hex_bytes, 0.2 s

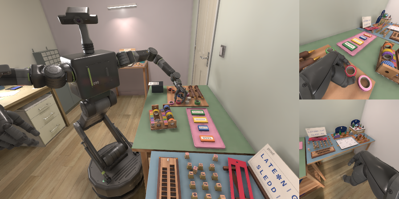R -359 263 302, 39 88 27, 57 0 -82, 21, tips 15 21 125, 15 71 125, 6 43 75, -10 40 66, -21 39 60. L 200 516 938, -39 76 -53, -81 0 59, 23, tips 15 -19 124, 15 -72 125, 7 -43 71, -10 -41 63, -21 -39 57. Base. Camera 547, -3 46 89, 100 6 0

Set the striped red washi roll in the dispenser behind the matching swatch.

800800800800800800C8D80080080080080080080080080080080080080080080080A7FE7FB800800800E868008008008008008008007FF7F18018007E58007F37F1800800800
